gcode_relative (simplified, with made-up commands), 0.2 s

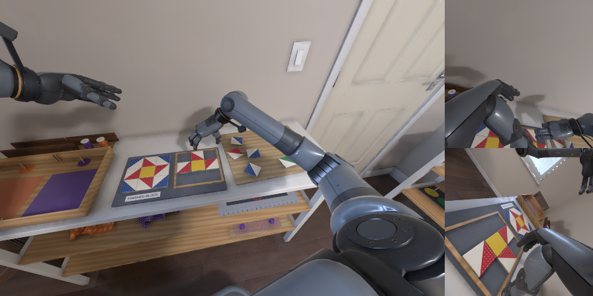R 619 -168 86, 25 2 -97, 7 100 4, 84, tips 17 -4 123, 28 96 125, 6 96 125, -13 40 66. L 608 78 338, -7 -81 -58, -99 -3 17, 96, tips 17 13 122, 29 -106 124, 6 -107 125, -18 -107 121. Camera 127 -33 531, 68 -29 -68, -39 -92 0

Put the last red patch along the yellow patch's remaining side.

T1 G91 G1 X-12.3 Y-35.5 Z3.1 A-2.6 B-4.7 C4.3 S83.0
T2 G91 G1 X0.0 Y0.2 Z0.0
